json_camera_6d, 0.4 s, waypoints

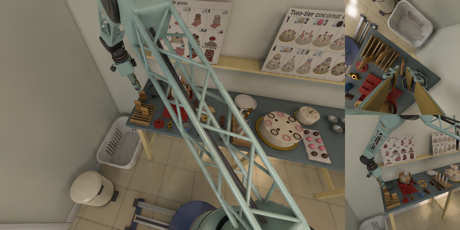R -237 -191 1009, 20 53 82, -27 -78 57, 26. Base. Camera 844, 0 -59 -81
{"arm": {"position": [-0.237, -0.191, 1.009], "rotation": [-0.942, 0.336, 0.015, -0.268, -0.777, 0.570], "gripper": 0.026}, "base": [0.000, 0.000, 0.000]}

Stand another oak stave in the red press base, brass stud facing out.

{"arm": {"position": [-0.229, -0.171, 1.040], "rotation": [-0.943, 0.333, 0.012, -0.267, -0.777, 0.570], "gripper": 0.026}, "base": [0.000, 0.000, 0.000]}
